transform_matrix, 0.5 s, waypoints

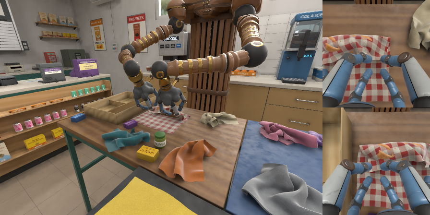R 572 -151 72, -49 0 -87, 61 71 -35, 39, tips 0 -29 178, 29 0 179, 0 29 179, -29 0 179. L 571 24 72, -49 0 -87, -61 71 35, 38, tips 0 29 179, 29 0 179, 0 -29 179, -29 0 179. Base. Camera 1256 401 391, -77 -53 -36, -56 83 -2
right matrix: -0.618 0.614 -0.492 0.572 0.706 0.708 -0.002 -0.151 0.347 -0.349 -0.871 0.072; gripper: 0.039; thumb: 0.000 -0.029 0.178; index: 0.029 0.000 0.179; middle: 0.000 0.029 0.179; ring: -0.029 0.000 0.179
left matrix: -0.615 -0.615 -0.494 0.571 -0.707 0.707 0.000 0.024 0.349 0.349 -0.870 0.072; gripper: 0.038; thumb: 0.000 0.029 0.179; index: 0.029 0.000 0.179; middle: 0.000 -0.029 0.179; ring: -0.029 0.000 0.179
base: 0.000 0.000 0.000

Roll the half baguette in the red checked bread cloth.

right matrix: -0.685 0.680 -0.260 0.621 0.704 0.710 0.001 -0.152 0.186 -0.182 -0.966 0.094; gripper: 0.052; thumb: 0.000 -0.036 0.178; index: 0.037 0.000 0.179; middle: 0.000 0.037 0.179; ring: -0.037 0.000 0.179
left matrix: -0.684 -0.683 -0.258 0.621 -0.706 0.708 -0.003 0.027 0.185 0.180 -0.966 0.094; gripper: 0.052; thumb: 0.000 0.036 0.179; index: 0.037 0.000 0.179; middle: 0.000 -0.037 0.179; ring: -0.037 0.000 0.179
